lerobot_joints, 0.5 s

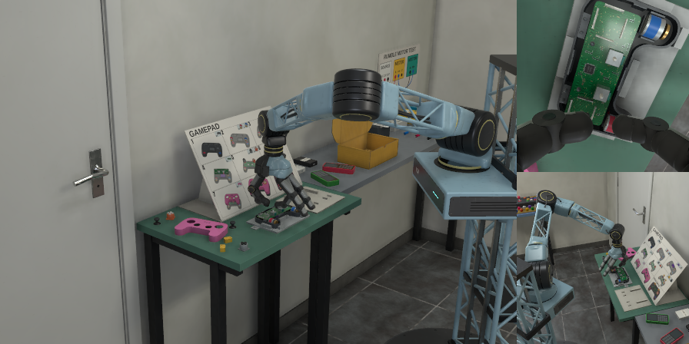R joints -42 69 -74 118 78 66 134, 620 -106 862, 1 0 -100, -91 42 -1, 16, tips 0 -21 158, 30 122 160, 0 19 160, -30 120 160. Torso joints 504. Camera 719 1862 1683, -3 -94 -34, -100 3 1
{"j1.pos": -42.0, "j2.pos": 68.7, "j3.pos": -74.0, "j4.pos": 118.3, "j5.pos": 78.0, "j6.pos": 66.1, "j7.pos": 134.2, "grip.pos": 11, "thumb_x.pos": 0.0, "thumb_y.pos": -21.2, "thumb_z.pos": 157.9, "index_x.pos": 30.3, "index_y.pos": 121.6, "index_z.pos": 159.8, "middle_x.pos": 0.0, "middle_y.pos": 18.6, "middle_z.pos": 160.4, "ring_x.pos": -30.3, "ring_y.pos": 120.2, "ring_z.pos": 160.4, "t1.pos": 504.3}

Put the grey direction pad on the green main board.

{"j1.pos": -44.1, "j2.pos": 64.7, "j3.pos": -70.0, "j4.pos": 115.3, "j5.pos": 73.6, "j6.pos": 62.6, "j7.pos": 88.9, "grip.pos": 11, "thumb_x.pos": 0.0, "thumb_y.pos": -21.7, "thumb_z.pos": 157.9, "index_x.pos": 30.3, "index_y.pos": 125.1, "index_z.pos": 156.6, "middle_x.pos": 0.0, "middle_y.pos": 18.4, "middle_z.pos": 160.3, "ring_x.pos": -30.3, "ring_y.pos": 124.1, "ring_z.pos": 156.6, "t1.pos": 504.6}
